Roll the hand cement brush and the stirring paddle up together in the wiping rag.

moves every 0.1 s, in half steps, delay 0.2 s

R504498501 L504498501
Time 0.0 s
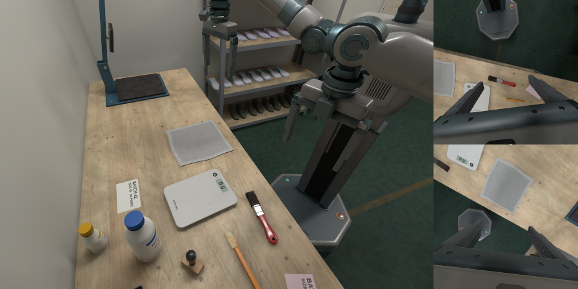C543 R499588458500600500430500572128e524515539 L558594347500600500570500428128e629544304

hold
R503502507500502500500
R501510516500506500500
R499522526500512500500
R497534536502518500500e495548528
R498546544502522500500
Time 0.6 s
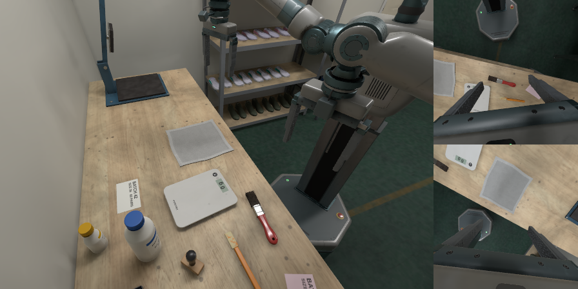C543 R499590460500600500433500574128e524518541 L558594347500600500570500428128e629544304

R502558547502524498500
R504566547502526498500e493590537
R507576542502528498500e490602531
R512584533502528498500e489614526
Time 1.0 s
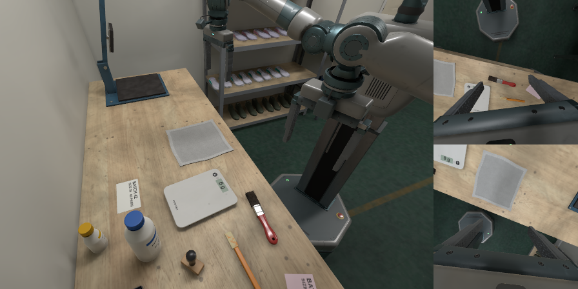C543 R498599467501600501443500582128e524531548 L558594347500600500570500428128e629544304

R516588521502528498500e487620516
R521590508502526498500e485626505
R523588496502524500500e484624497
R527584485502522500500e484624487
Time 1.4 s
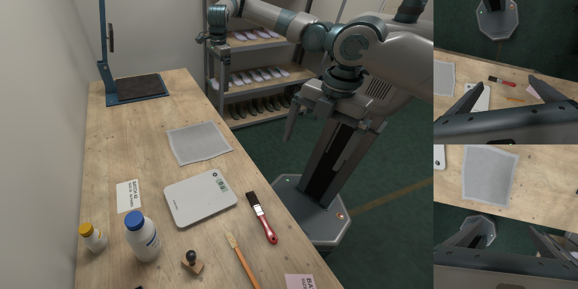C543 R500614471503600501458500591128e522552552 L558594347500600500570500428128e629544304

R529576475500520502500e484616475
R529566465500516502500e483612470
R528556460499512504500
R524546458497510504500
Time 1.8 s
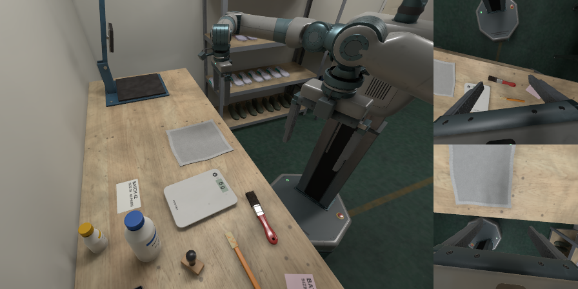C543 R504628468502600501469499595128e519570549 L558594347500600500570500428128e629544304

R522536459497508504500
R517526464497508504500
R513516474
R509508485
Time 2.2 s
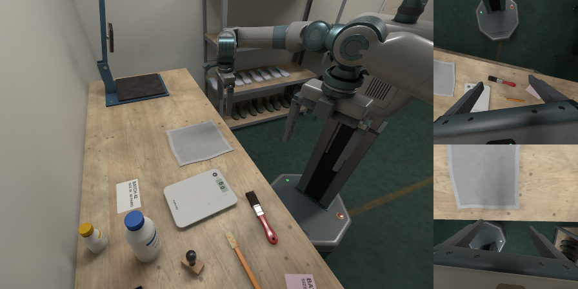C543 R507635461501600500475500597128e517584543 L558594347500600500570500428128e629544304

hold
hold
hold
hold
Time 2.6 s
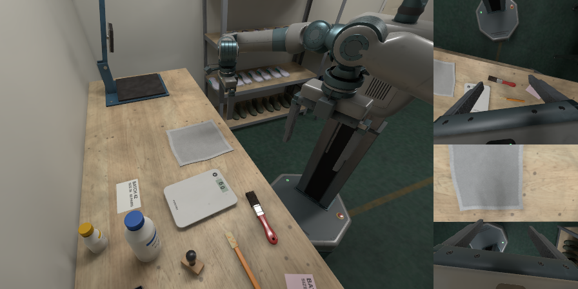C543 R508637459500600500476500597128e517587541 L558594347500600500570500428128e629544304

hold
R506496499
hold
R506496501
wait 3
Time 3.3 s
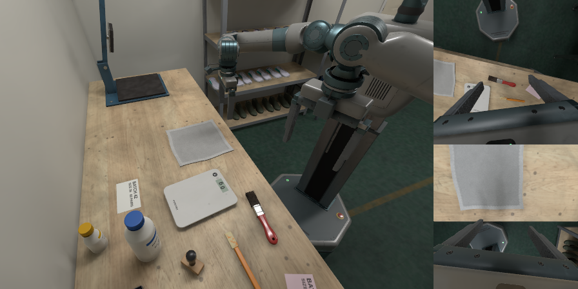C543 R508636459500600500476500597128e517587541 L558594347500600500570500428128e629544304

R504496489500508500494e491506484 L496510497500490500496e500492502
R504496476500518500481e483508472 L489524494500480500487e497484504
R503496460500530500500e474514455 L477542490500464500500e491494506
R503496448500538500487e468516439 L470558486500454500491
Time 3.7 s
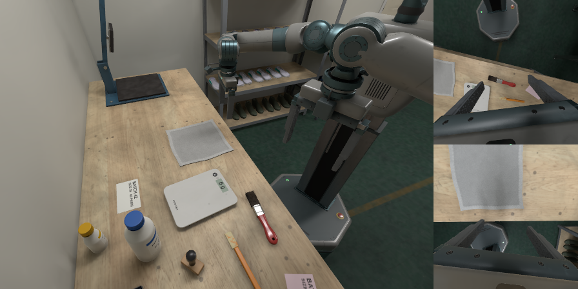C543 R508636457500600500480500598109e515587540 L557596347500600500573500432115e629543304

R504494436500546500500e464516430 L464568483500444502500
R505494430500550500486e463512426 L462572483500442502491
R505494428500552500500e463506424 L460572483500440502500
R507494430500552500486e465498426 L460572483500440502491
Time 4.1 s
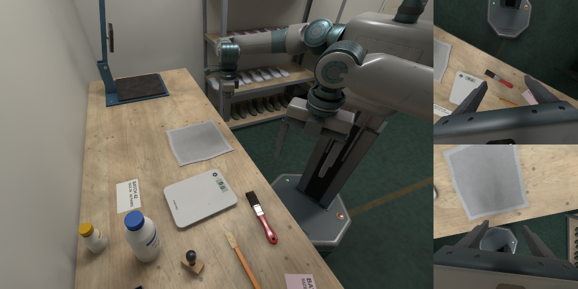C543 R508636448500600500505500600082e510590529 L551606344500600500590500456097e626546305

R507492430500552502500e466494429 L460572485500440502500
R505492430500552502486e468488431 L460572485500440502491
R505492428500552502500e468482429 L462572485500440502500
R505494428498552500488e472478430 L462574483500440502492
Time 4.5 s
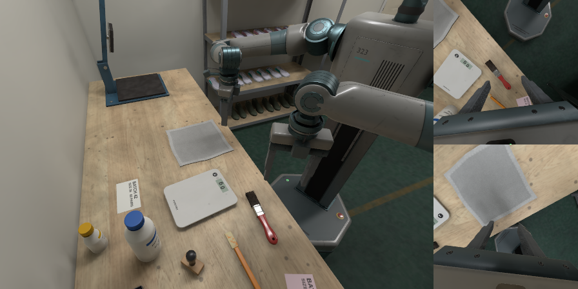C543 R509635436500600501535499594054e504589517 L544619341500600500600500491079e622553307

R505494430498552500500e473472434 L464582485500444500500
R506494436498550500494e479478437 L468588486500450502500
R506494446500540500500 L479586492500466502500
R505494460500530500500 L489570494498480502500
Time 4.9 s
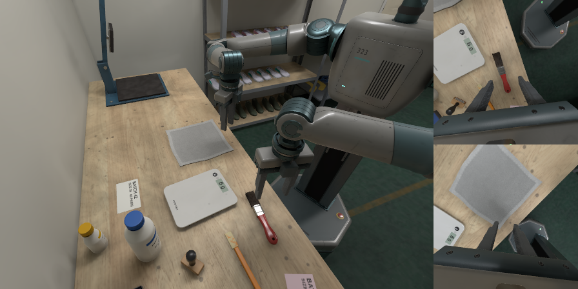C543 R509635424500600500562500579036e499585506 L537633339501600501597499524071e617561310

R505496474500518502500 L498544498
hold
hold
hold
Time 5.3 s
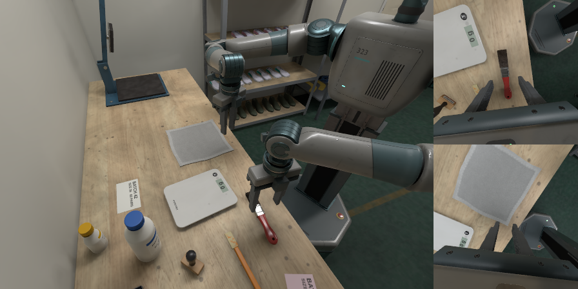C543 R509634418500600501572499570036e498585500 L535643338500600500595500533071e616566311

hold
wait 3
L506496501
hold
hold
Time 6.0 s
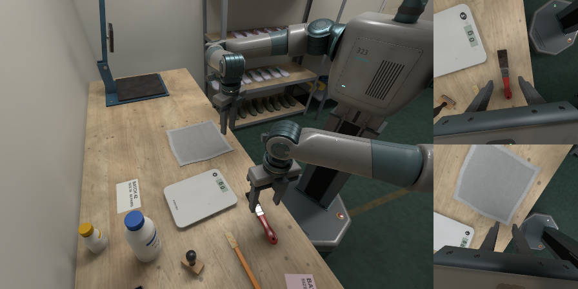C543 R509634418500600500572500569036e498585500 L535643338500600500595500532071e616566311

hold
hold
L501518504
L501540508
L500562510
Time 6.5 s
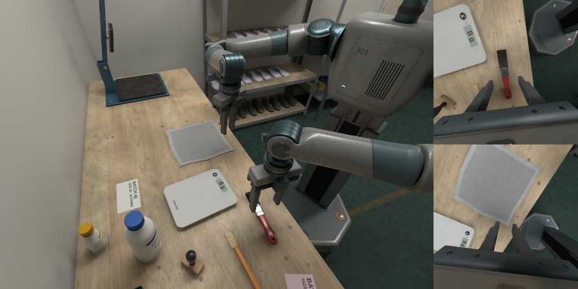C543 R509634418500600500572500569036e498585500 L535643338500600500595500532071e616567311

L499570508
L501564504
L502550502
L502528500
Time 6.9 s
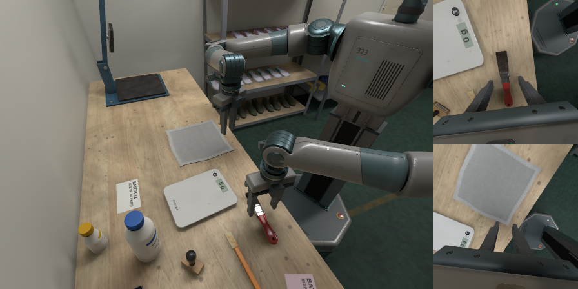C543 R509634418500600500572500569036e498585500 L535654340500600500595500532071e615573313

hold
hold
hold
L504498501502500500460
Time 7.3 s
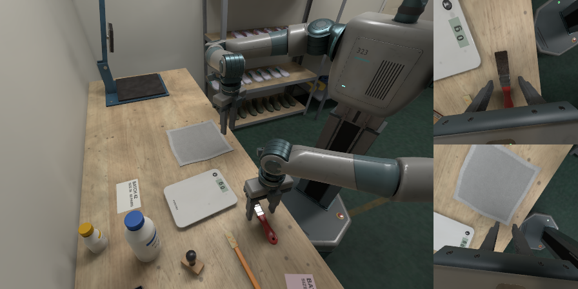C543 R509634418500600500572500569036e498585500 L535658340500600500595500532071e615575314

L504498501502500500460
L504498501500500500460
L504498501500500500467
hold
hold
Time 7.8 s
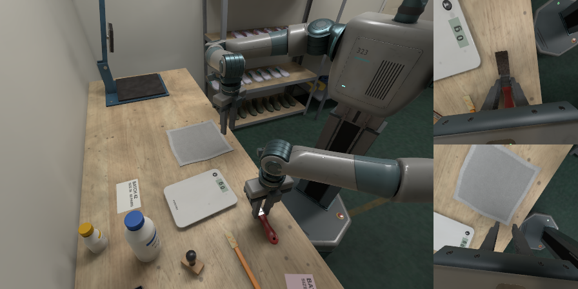C543 R509634418500600500572500569036e498585500 L535658340500600500595500532029e615575313

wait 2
L502480498
L502458500
L502426502500494502500
L500408510500488500500
L494410521500474500500
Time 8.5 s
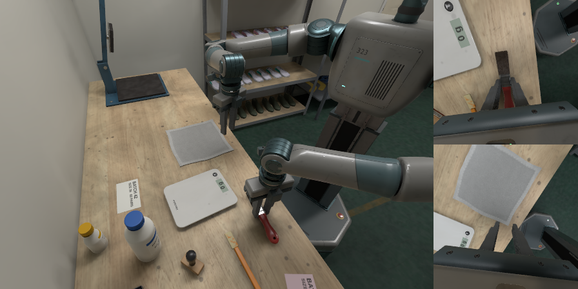C543 R509634418500600500572500569036e498585500 L535654340500600500595500533029e615572313

L490428533500460500500
L487452538500452500500
L487470540500450500500
L490484535500456500500
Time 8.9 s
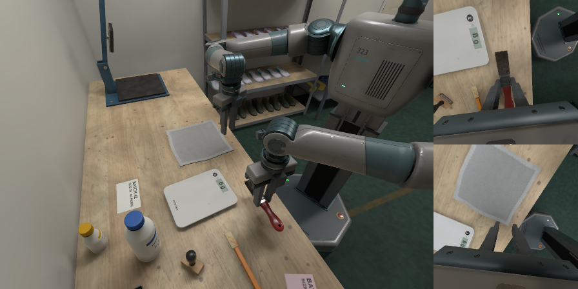C543 R509634418500600500572500569036e498585500 L533641343500600500588500548029e613565314

L493490525500466500500
L497494516500480500500
hold
L502496502
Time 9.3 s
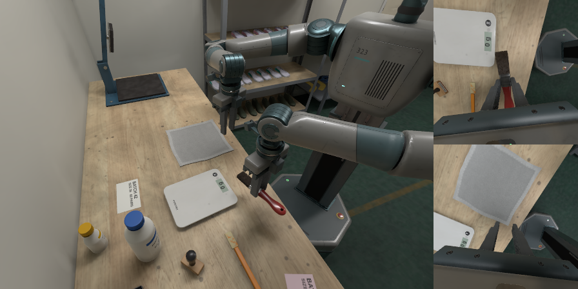C543 R509634418500600500572500569036e498585500 L531638349500600500574500568029e610564317

hold
hold
B501497497
B502487486
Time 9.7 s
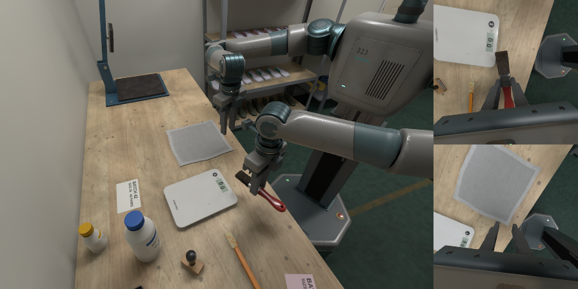C543 R509634418500600500572500569036e498585500 L531638349500600500572500569029e610564317

B504474472
B506461459
B507451449
B507444442
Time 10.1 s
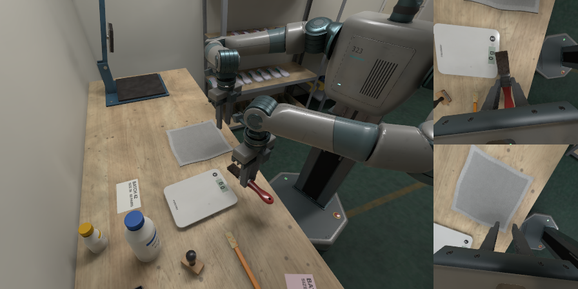C543 R500634434499600501577500564036e494585518 L517638364500600501577500564029e592564327

B507443439
R508494499498500500500 B507445441
B506451447
B505459456
